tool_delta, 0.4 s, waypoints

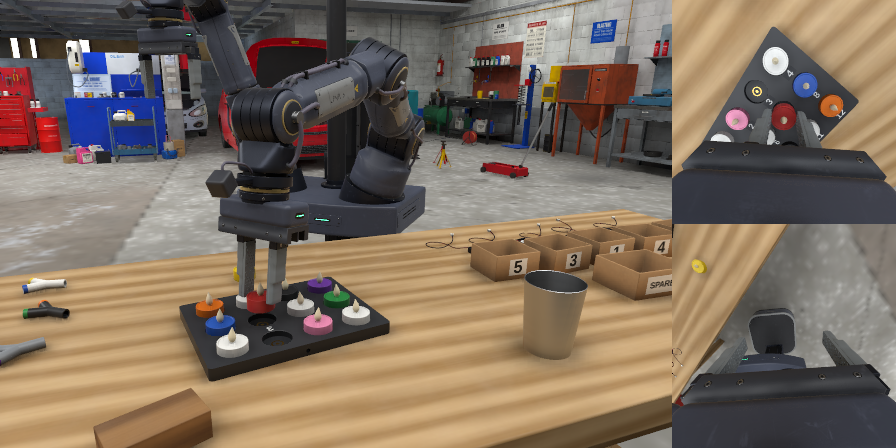R -329 17 1009, 0 100 0, -90 0 43, 110. L -100 260 586, -7 99 -12, -86 0 51, 35. Camera 318, 0 28 96, 100 0 0

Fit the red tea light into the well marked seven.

R500500500 L499499504500500500490
